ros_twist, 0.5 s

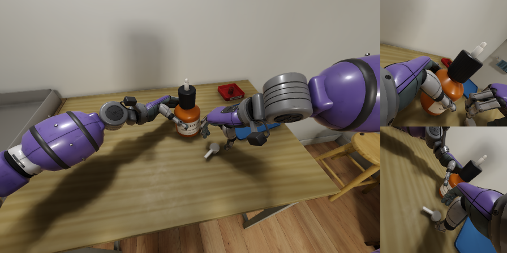R 418 -163 57, 0 0 -100, 84 55 0, 57, tips 14 11 124, 24 83 125, 7 83 126, -10 40 66. L 536 -103 68, -36 -84 -40, -92 40 -1, 79, tips 16 6 125, 21 -87 126, 4 -88 126, -12 -87 122. Base. Head -15 48. Camera 183 -20 411, 64 -17 -74, -26 -97 0

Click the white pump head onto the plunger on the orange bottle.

right_twist: {linear: {x: -0.001, y: 0.002, z: -0.052}, angular: {x: 0.00, y: 0.00, z: 0.00}}
right_gripper: {position: 0.044}
right_thumb: {thumb_x: 0.001, thumb_y: 0.015, thumb_z: 0.000}
right_index: {index_x: -0.001, index_y: -0.017, index_z: 0.000}
right_middle: {middle_x: 0.000, middle_y: -0.017, middle_z: -0.002}
right_ring: {ring_x: 0.000, ring_y: 0.000, ring_z: 0.000}
left_twist: {linear: {x: 0.000, y: 0.000, z: 0.000}, angular: {x: 0.00, y: 0.00, z: 0.00}}
left_gripper: {position: 0.064}
left_thumb: {thumb_x: 0.000, thumb_y: 0.000, thumb_z: 0.000}
left_index: {index_x: 0.000, index_y: 0.000, index_z: 0.000}
left_middle: {middle_x: 0.000, middle_y: 0.000, middle_z: 0.000}
left_ring: {ring_x: 0.000, ring_y: 0.000, ring_z: 0.000}
cmd_vel: {linear: {x: 0.000, y: 0.000}, angular: {z: 0.000}}
head: {pan: 0.00, tilt: 0.00}
